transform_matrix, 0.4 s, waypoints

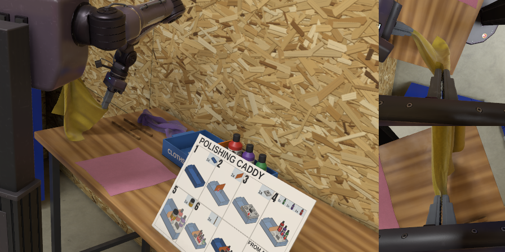R 448 -8 132, -27 26 -93, 70 71 0, 2. L 363 80 291, 0 0 -100, -95 30 0, 3. Base. Camera -1156 -914 846, 87 30 -39, 36 -93 8
right matrix: -0.659 0.701 -0.271 0.448 0.650 0.713 0.263 -0.008 0.378 -0.003 -0.926 0.132; gripper: 0.002
left matrix: -0.302 -0.953 -0.002 0.363 -0.953 0.302 -0.002 0.080 0.002 0.001 -1.000 0.291; gripper: 0.003
base: 0.000 0.000 0.000

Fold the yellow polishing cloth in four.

right matrix: -0.712 0.640 -0.288 0.450 0.596 0.768 0.234 -0.005 0.371 -0.005 -0.929 0.131; gripper: 0.001
left matrix: -0.549 -0.836 -0.004 0.356 -0.836 0.549 -0.001 0.075 0.003 0.002 -1.000 0.291; gripper: 0.001
base: 0.000 0.000 -0.001
